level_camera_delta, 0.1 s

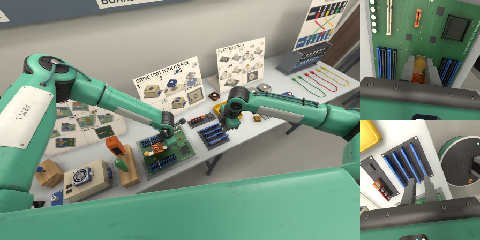R 215 580 368, 0 100 1, 18 1 -98, 18. L -59 684 332, 0 100 0, 43 0 -90, 23. Base. Camera 1581, 0 81 59, 100 0 0

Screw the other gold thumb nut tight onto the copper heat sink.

R500500500500500500500 L503498500501500499477 B500500500
